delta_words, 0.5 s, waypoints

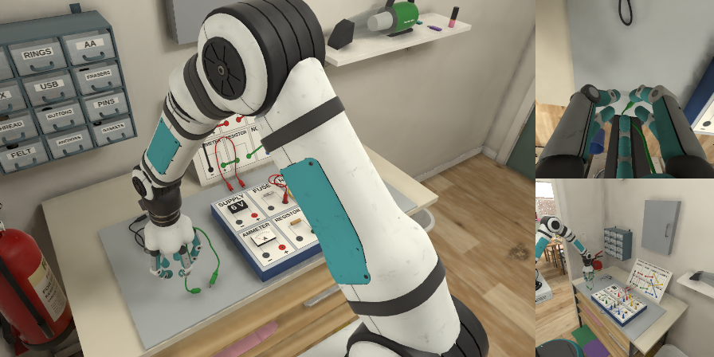R -197 708 559, 0 100 0, 98 0 -21, 33, tips 0 -25 147, 23 -7 146, 14 20 147, -14 20 147, -23 -7 146. Base. Camera 811, 1 63 77, 100 -1 0

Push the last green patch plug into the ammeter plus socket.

R left 13 down 21 away 24 tipaway 0 open 1t500500500i500500500m500500500r500501500l499500500 B500500500
